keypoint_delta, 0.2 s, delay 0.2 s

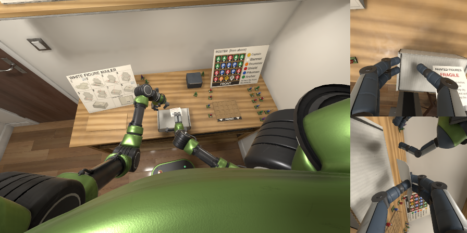R 13 784 359, -10 26 96, -3 -97 26, 0, tips 0 -3 143, 12 8 145, -12 8 146. L -100 813 430, -1 100 7, 99 0 10, 34, tips 0 26 145, 12 -25 147, -12 -25 146. Base. Head -12 66. Camera 949, 0 91 41, 100 0 0

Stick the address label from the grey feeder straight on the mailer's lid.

R494530504513500501513501501t500518490i500477486m500475486 L500500500504500500495500499t500500500i500499501m500500500 B500500500
